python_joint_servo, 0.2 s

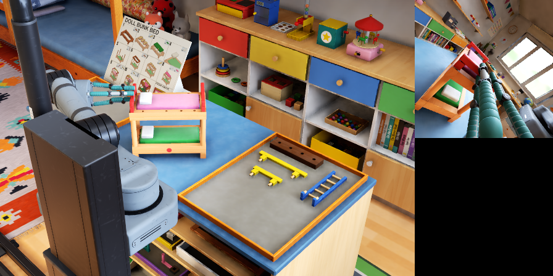R joints -86 10 79 51 -130 148 -16, 402 423 232, 71 -70 0, 0 0 100, 27. Torso joints 736. Base. Camera -576 -858 1106, 61 57 -55, 69 -73 1
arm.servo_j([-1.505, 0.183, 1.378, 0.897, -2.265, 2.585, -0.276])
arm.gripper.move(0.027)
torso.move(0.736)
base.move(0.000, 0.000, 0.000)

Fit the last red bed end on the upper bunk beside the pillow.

arm.servo_j([-1.504, 0.182, 1.381, 0.894, -2.265, 2.585, -0.276])
arm.gripper.move(0.042)
